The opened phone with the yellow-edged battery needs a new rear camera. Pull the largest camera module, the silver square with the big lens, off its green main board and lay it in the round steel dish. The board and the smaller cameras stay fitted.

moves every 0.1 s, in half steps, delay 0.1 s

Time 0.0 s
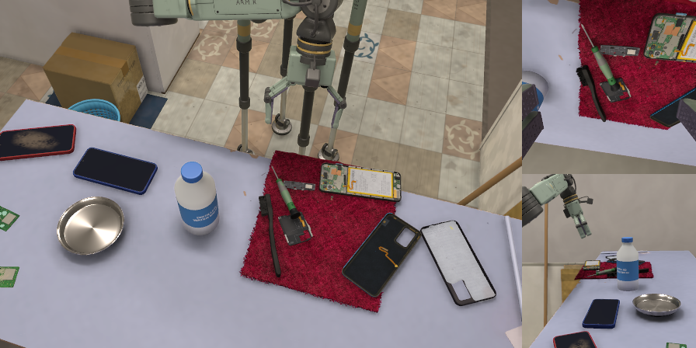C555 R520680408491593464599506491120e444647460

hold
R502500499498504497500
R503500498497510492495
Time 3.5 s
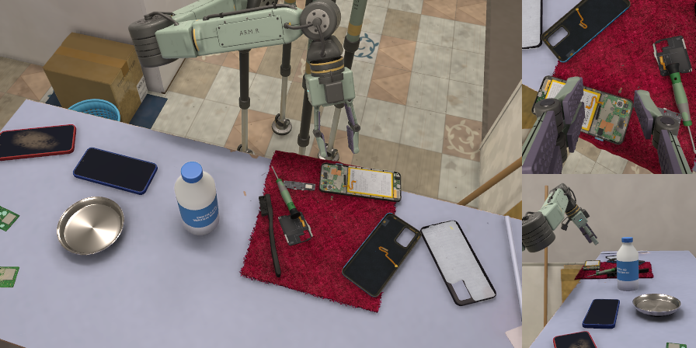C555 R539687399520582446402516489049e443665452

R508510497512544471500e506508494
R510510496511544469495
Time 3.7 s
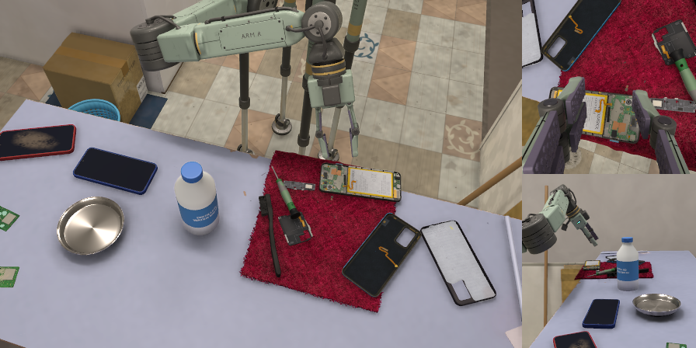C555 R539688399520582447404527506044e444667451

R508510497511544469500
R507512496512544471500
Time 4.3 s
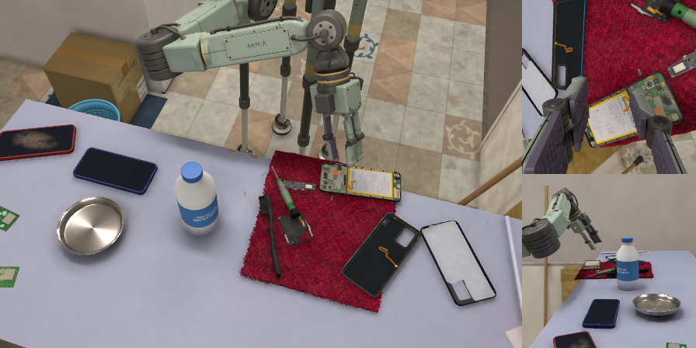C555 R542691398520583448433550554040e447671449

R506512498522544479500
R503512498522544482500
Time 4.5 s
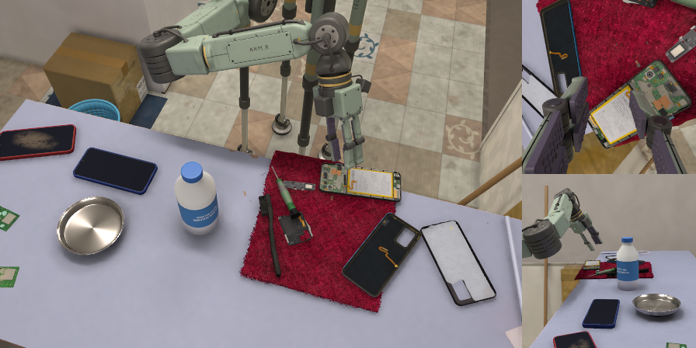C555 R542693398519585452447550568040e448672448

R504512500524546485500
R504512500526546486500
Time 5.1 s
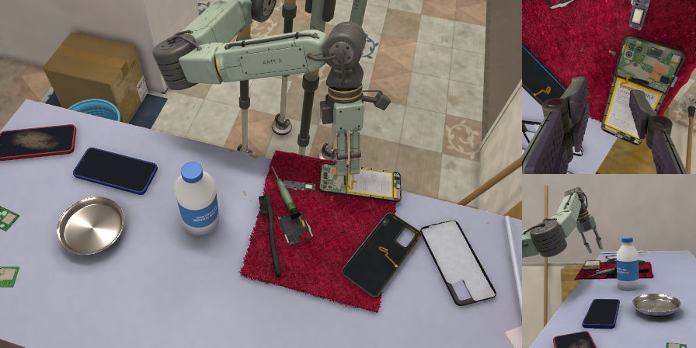C555 R544697397511594469498531595040e456672443

R500506500513526499500e513470501
R500504500509518499500
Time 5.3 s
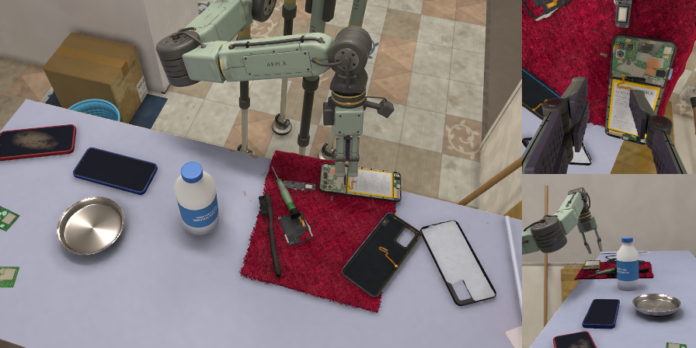C555 R544698397509596474510525596040e458669443

R500502500506510498500
hold
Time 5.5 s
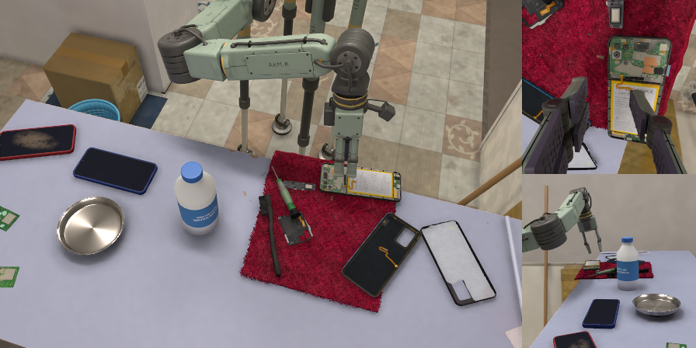C555 R544698398508597477516522596040e459668443

hold
R500504500500498500476
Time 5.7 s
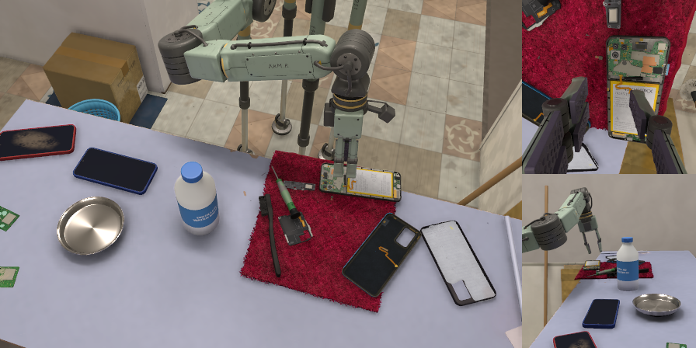C555 R544698397508597478516521596040e460668443

R498518497509500504500e507488500
R496534493519500507500e513484499
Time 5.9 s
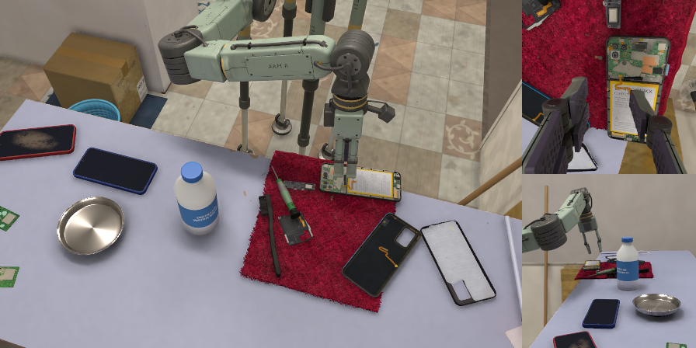C555 R544699398508597479516520597039e460668443

R496542493524500508500e524494492
R496544493527502509500e528496492
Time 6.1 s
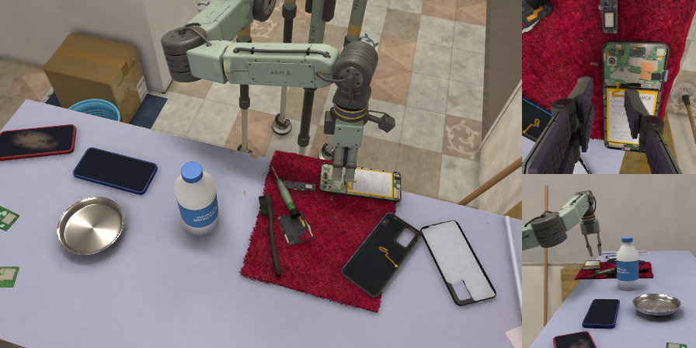C555 R543703397505599486516513598026e461666443

R497536495520502506500e526492493
R497522495512500504500e517492497
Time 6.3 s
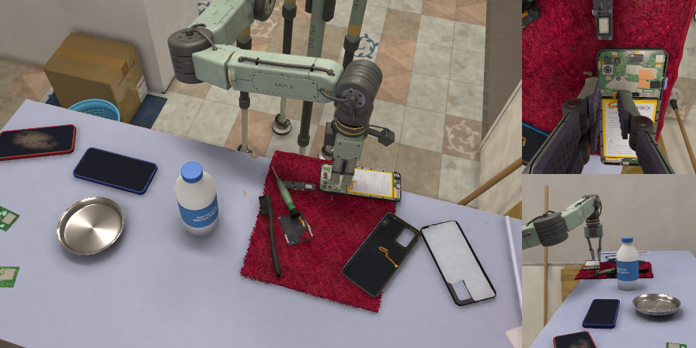C555 R543708396501600496516503599016e464666442

hold
R500502500
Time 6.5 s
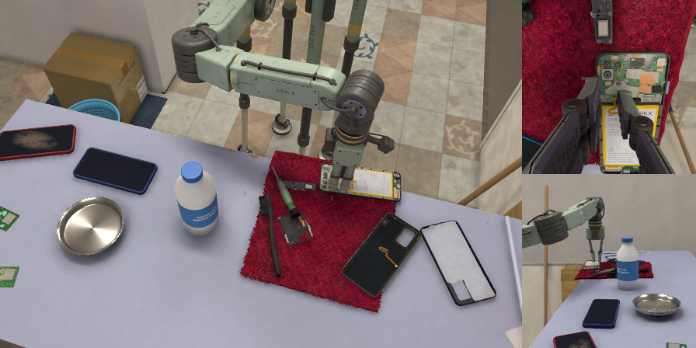C555 R543710396500600500516500599016e466665441

hold
hold
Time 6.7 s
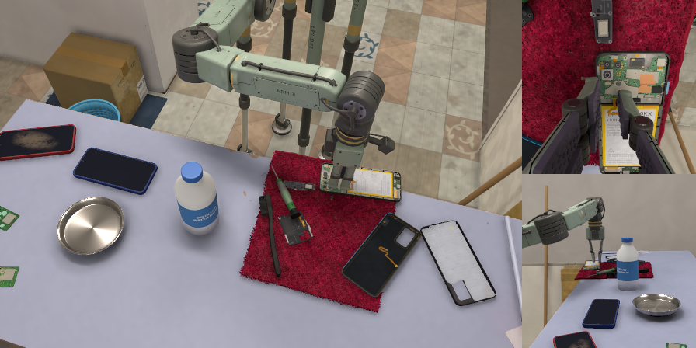C555 R543710396500600500516500599016e466665441

R497504499
R494508499
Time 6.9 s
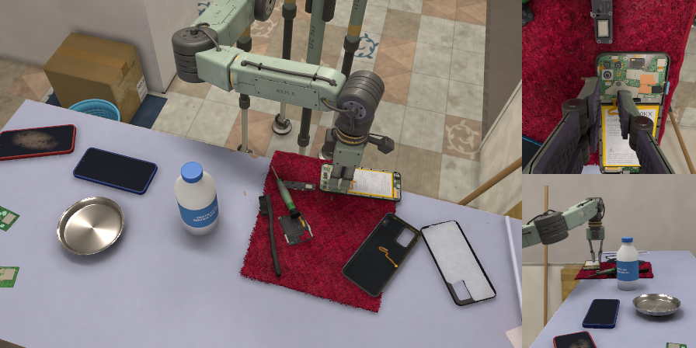C555 R543710396500600500516500599016e466665441

R493512500498500501500
R492514503
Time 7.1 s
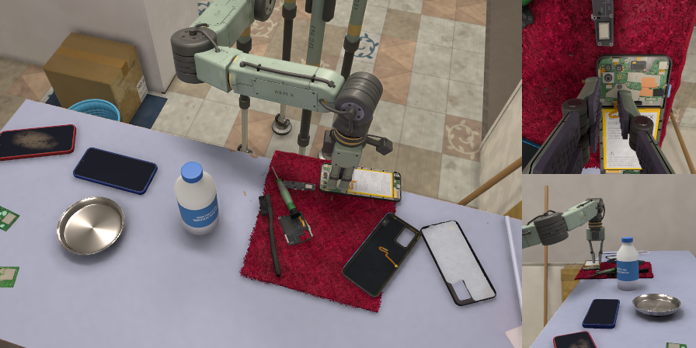C555 R542711395500600500516500599016e465665441

R492512503
R493512500
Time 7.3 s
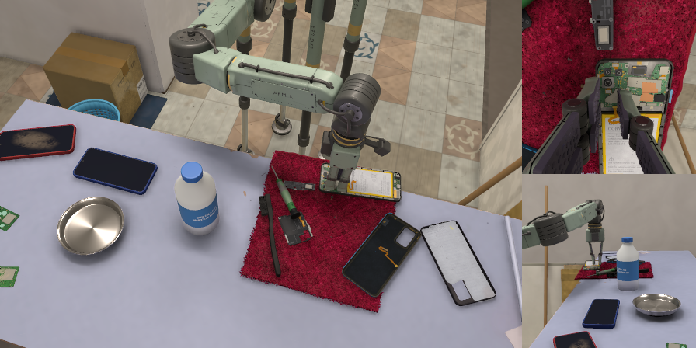C555 R541712396500600499516501599016e464666441

R494514499498500501500
R496514500
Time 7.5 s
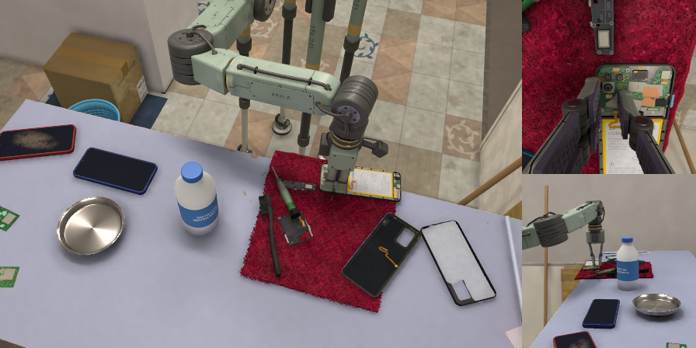C555 R540714396500600499516501599016e464667442

R498512501
R500512500
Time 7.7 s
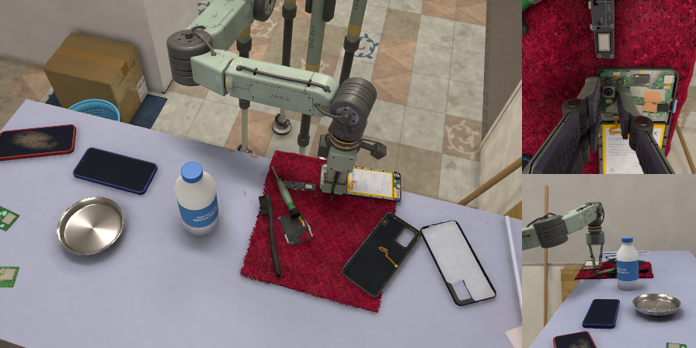C555 R540715396499600498516502599016e463667442

R500512500
R500514500
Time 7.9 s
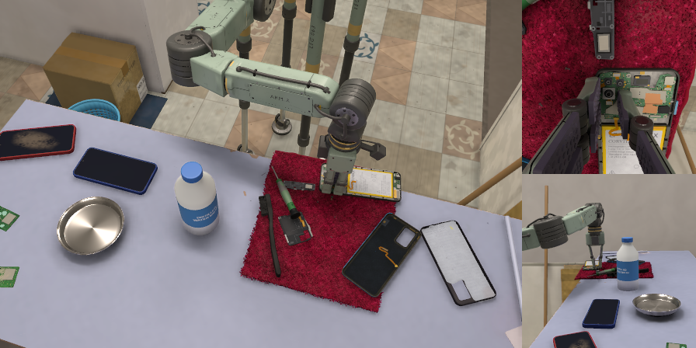C555 R540716396499600498516502599016e463668442

R500518500
R500520500
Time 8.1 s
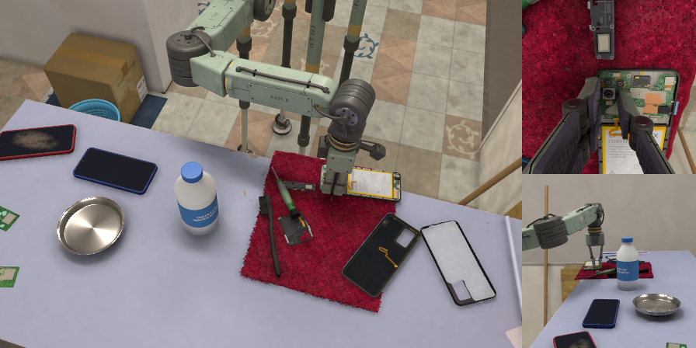C555 R540716396500600498516502599016e463668442

R500522500
R500524500
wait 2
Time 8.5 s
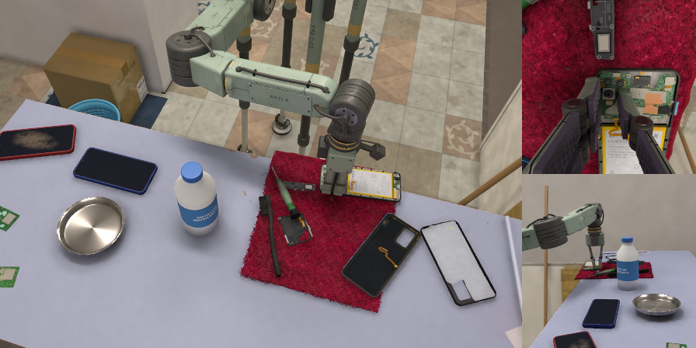C555 R540716396500600497516503599016e463669442

R500528500
R500530500502500499494
hold
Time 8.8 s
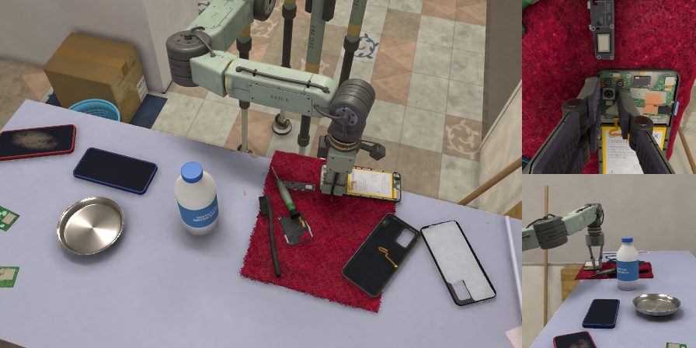C555 R540716396500600497516503599016e463669442

hold
hold
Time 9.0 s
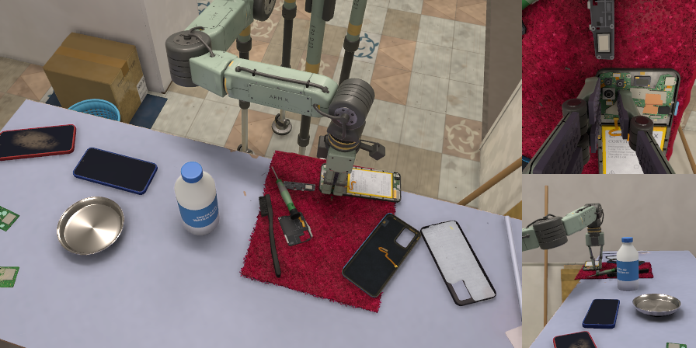C555 R540716396500600497516503599016e462669442

R501530497503502501500
hold
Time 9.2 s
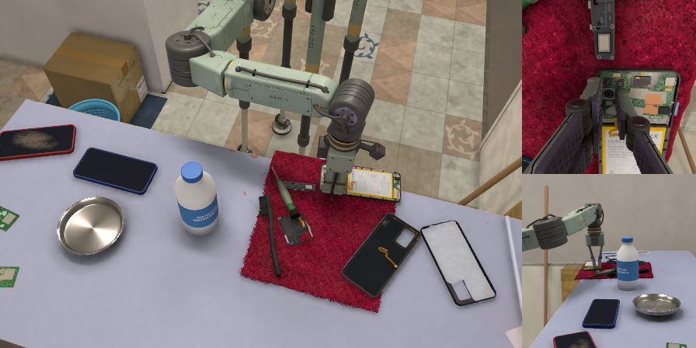C555 R540716396500600497516503599012e462669442

hold
R499530498509502499500
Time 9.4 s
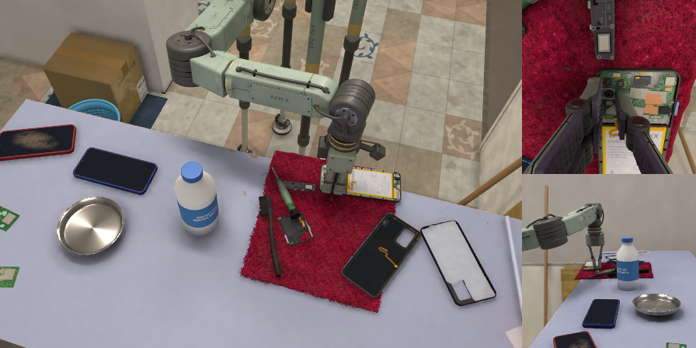C555 R540716396500600497516503599012e463669441

R501528497513502499500
R501528497517500497500
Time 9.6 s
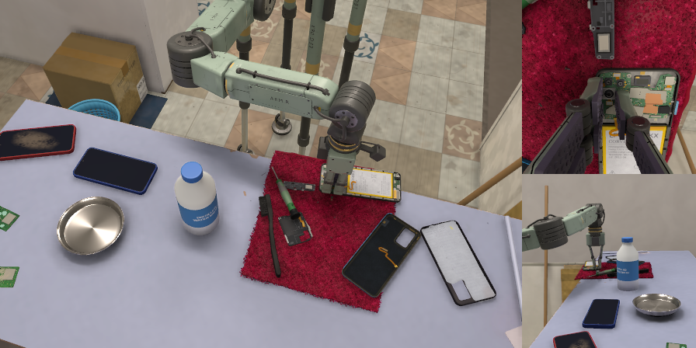C555 R540716396500600500516500599012e463669441

R499526498517500497500
R500522500
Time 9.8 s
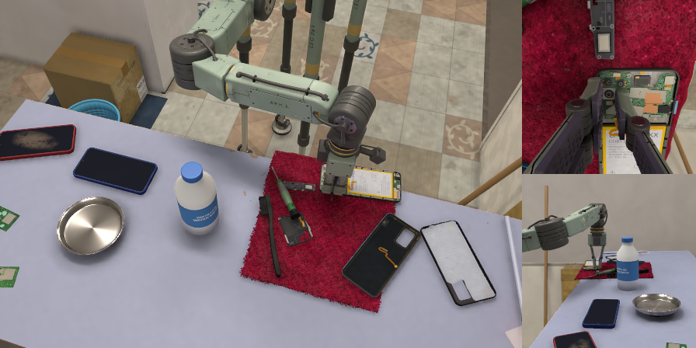C555 R540716395501600505516495599012e464670441

R500516500e500500500
R500506500e499488503
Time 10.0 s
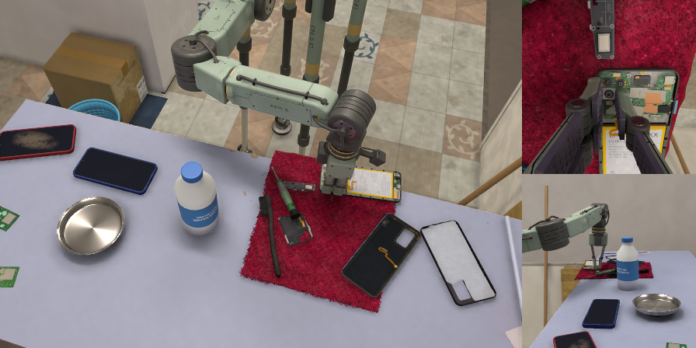C555 R540716395501600507516493598012e465670440

R500498500e499486503
R501492502497500499500e495476508
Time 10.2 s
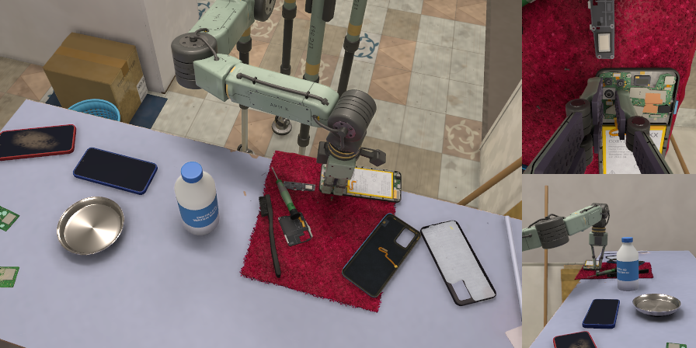C555 R540716395501600508516492598012e465669441

R501492502491500501500e490470511
R499490503489500502500
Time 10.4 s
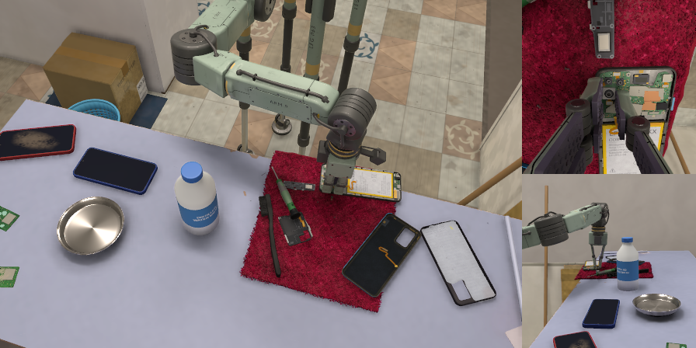C555 R540715395501600506516494599012e465666441

R500494500489500502500
R500500500
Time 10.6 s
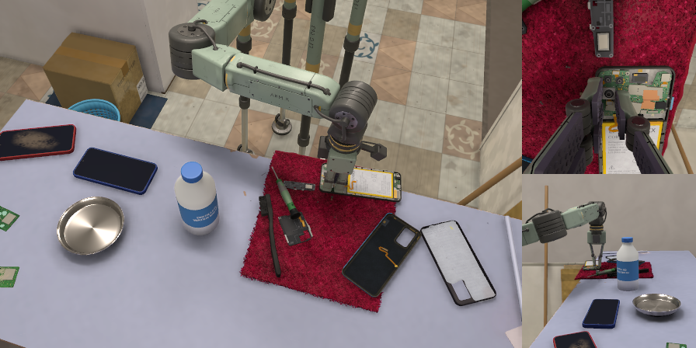C555 R540714396500600502516498599012e464664442

hold
hold
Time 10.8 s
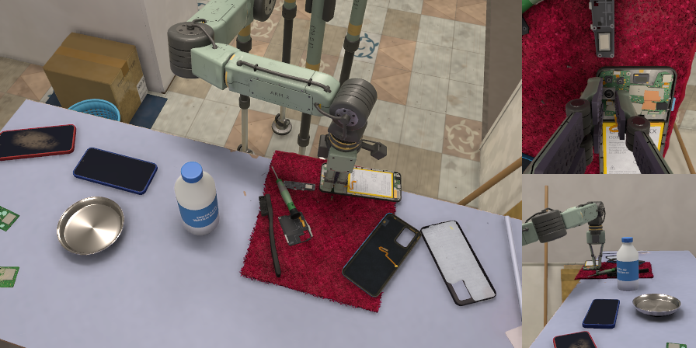C555 R540714396500600500516500599012e463663443

R500500500
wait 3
R497486502494500499500
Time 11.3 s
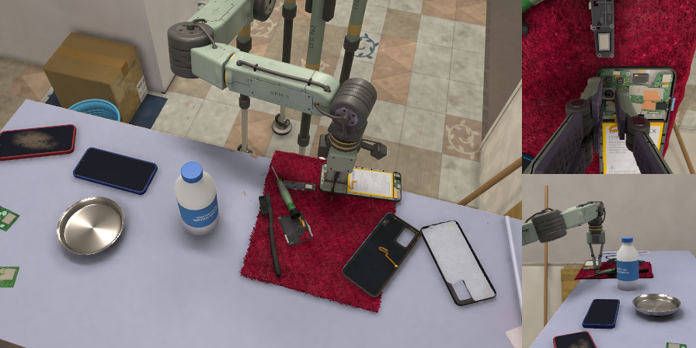C555 R540714396500600500516500599012e463663443

R489470505488500496500
R472454513480498494500
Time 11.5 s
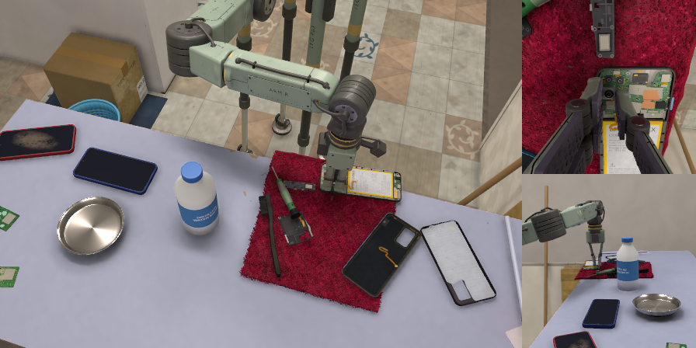C555 R539712396501600497516503599012e463663443

R453448520474496493500
R434452527471496492500e405474562
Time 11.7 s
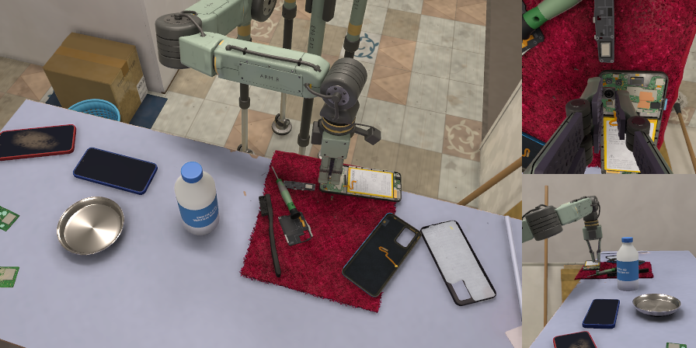C555 R536707398503599489515511598012e457660446

R420462534470496493500e396480575
R413472534470496498500
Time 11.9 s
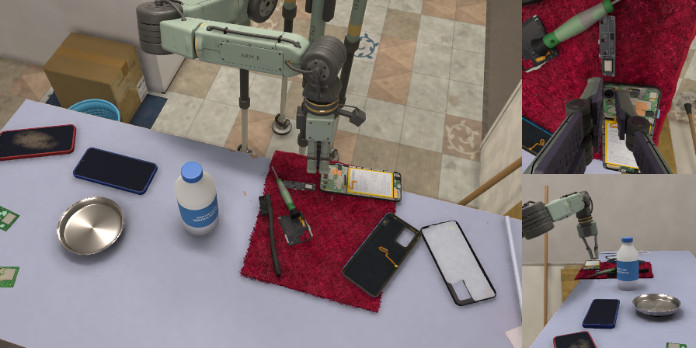C555 R528702401506597477514522597012e447657453

R410478533472496501500
R408484530474498504500
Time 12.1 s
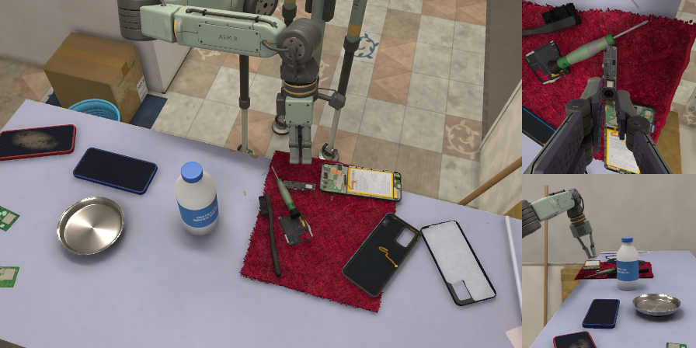C555 R519699405507594466513533594012e436656461

R404488527475500506500e423508588
R404490525479500508500e433508589
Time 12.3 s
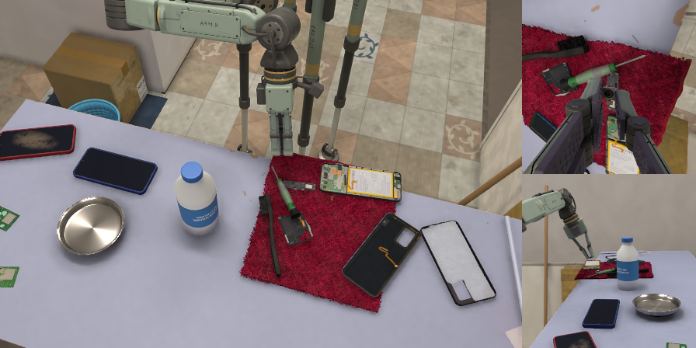C555 R509697408506590457512542590012e427657471

R403492523484502512500e443510586
R401494520490502514500e452512582
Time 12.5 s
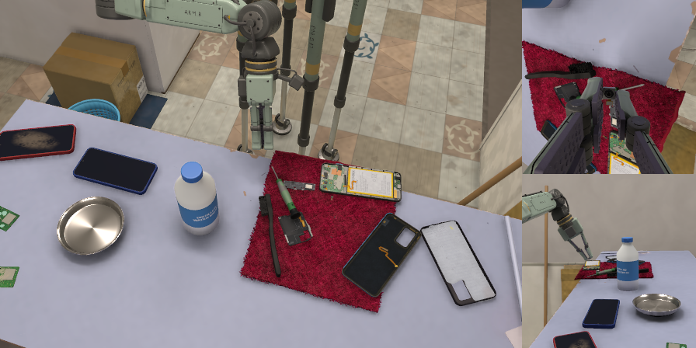C555 R498696411503587450510549586012e419658481

R400494513492504514500e459514578
R399494509495504515500e468512572
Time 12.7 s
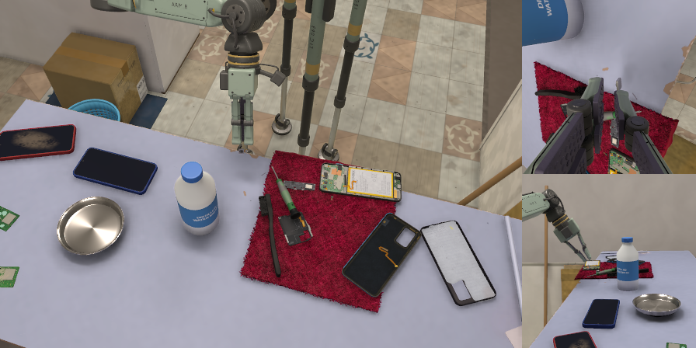C555 R487695413498585447508553584010e414660490

R399496505498504515500e473510569
R418498502500504512500
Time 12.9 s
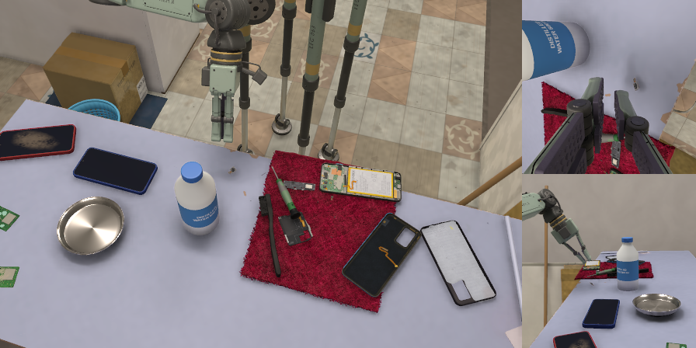C555 R476695414493584446507555583010e410661498

R461500498
hold
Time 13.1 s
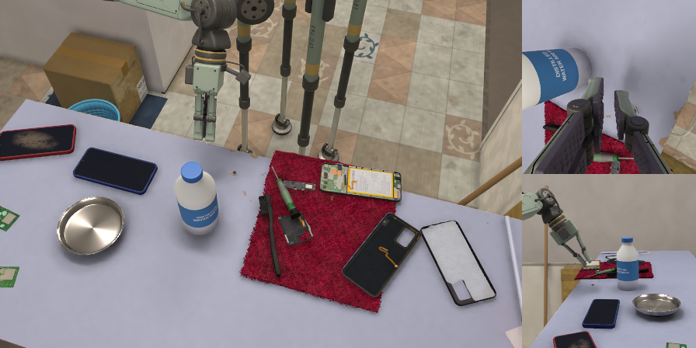C555 R469694414489583446506555583010e408663504

hold
R508504497507496500510
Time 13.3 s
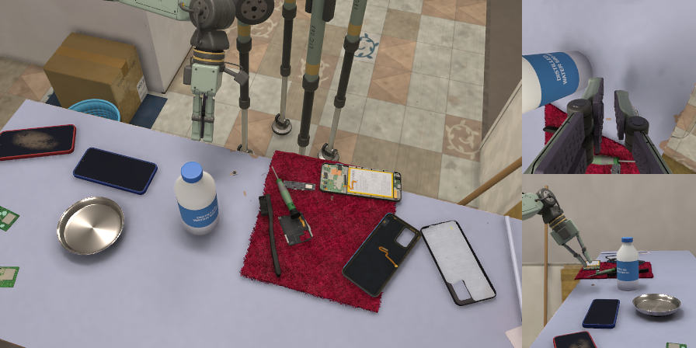C555 R469695414489583446506555583010e408663505

R516508495514490500500
R525512494520486502500
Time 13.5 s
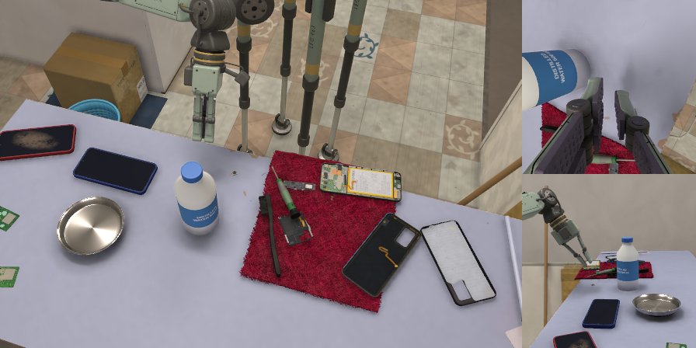C555 R470695414490585449504552585014e408662504

R529514494524482501500
R531518492526480500500
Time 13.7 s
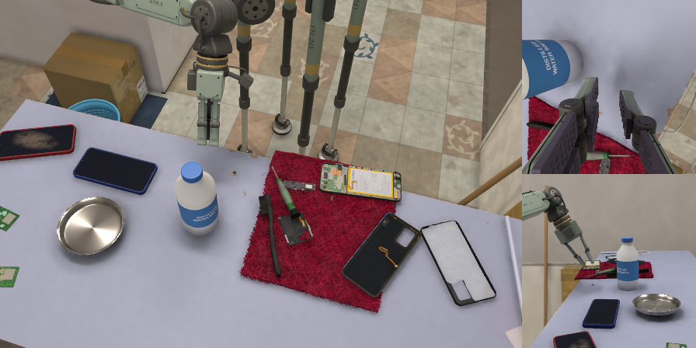C555 R472696413492589455499545589020e410662500

R531522490528482499500
R531526490526482500500
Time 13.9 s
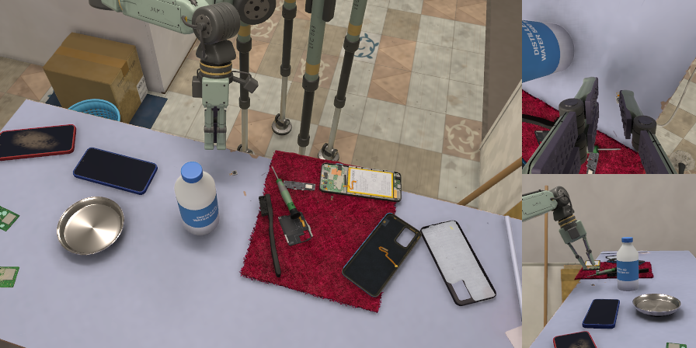C555 R476698412496593464492536593020e412661494

R532528491526482500500
R535534492527482502500
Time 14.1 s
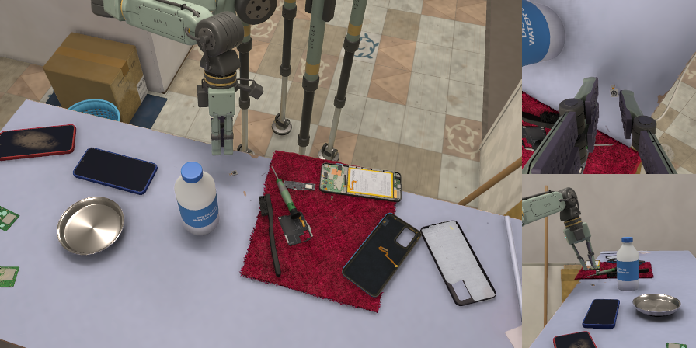C555 R479701411498596473485526595020e414662488

R536538489527480502500
R534540490526482500500e531510448
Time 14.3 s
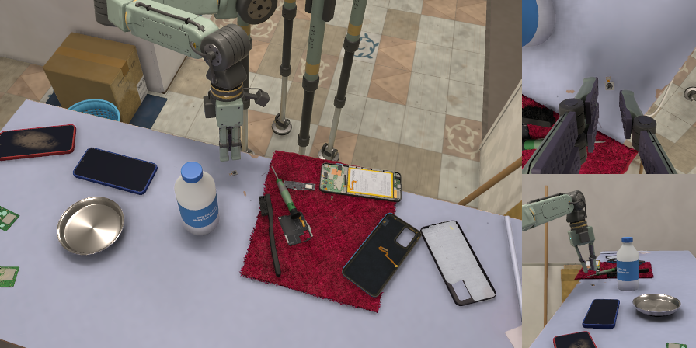C555 R483705410499599483479516596020e417662481

R531538492523484500500
R524528492516488499500
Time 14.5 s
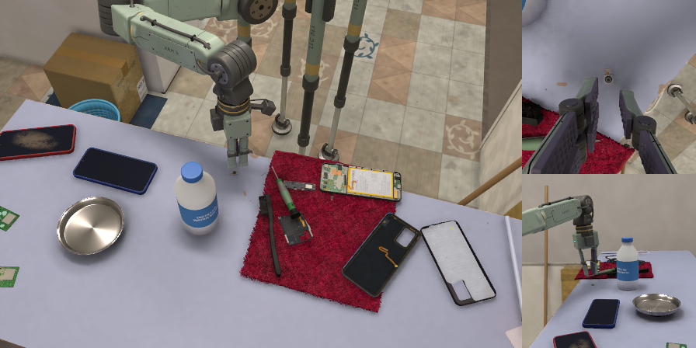C555 R487710409500600493472507596020e421664475

R516520495510492501500
R506508498
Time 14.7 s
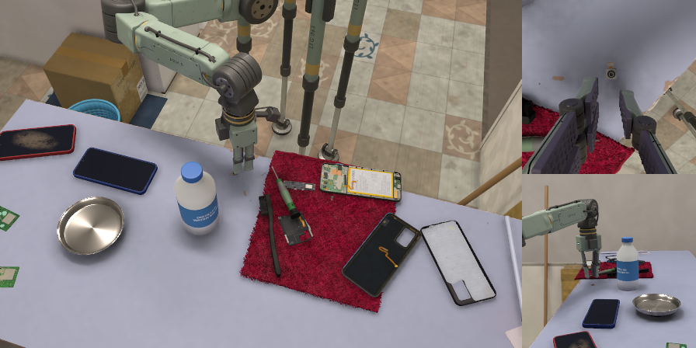C555 R489712408500600499468501595020e424665471

R503502501
R500500500500500500500
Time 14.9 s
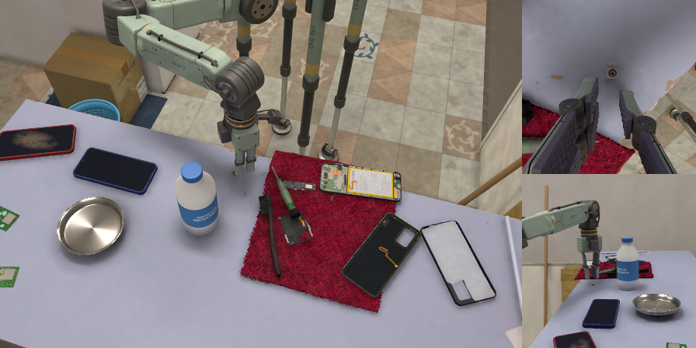C555 R489713408500600500467500595020e425665469

hold
R500500500500500500496
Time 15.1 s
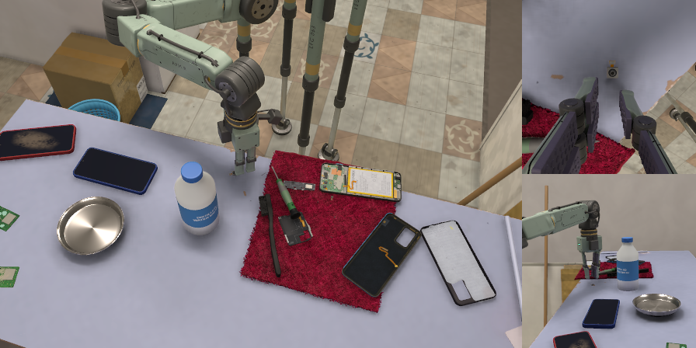C555 R489713408500600500467500595020e425665469

R497504499
R494508499
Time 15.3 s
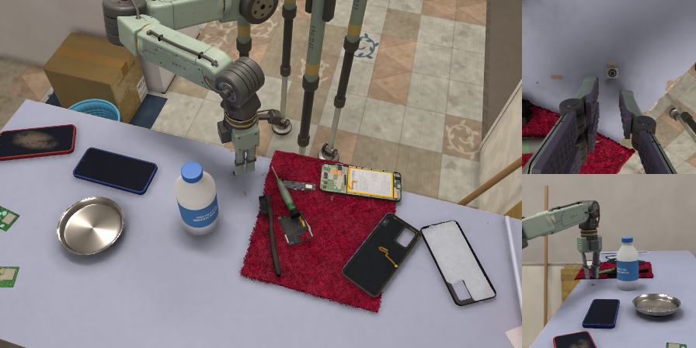C555 R489713408500600500467500595018e425666469

R493510500
R491510501
